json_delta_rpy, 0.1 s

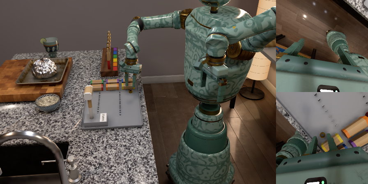R 458 -131 56, 13 16 -98, 76 -66 0, 32. L 297 402 273, 0 0 -100, 0 -100 0, 110. Base. Camera 869 1189 837, -28 -81 -52, -94 34 -2

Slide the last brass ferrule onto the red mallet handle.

{"right": {"position": {"x": -0.2, "y": -0.1, "z": -9.0}}}
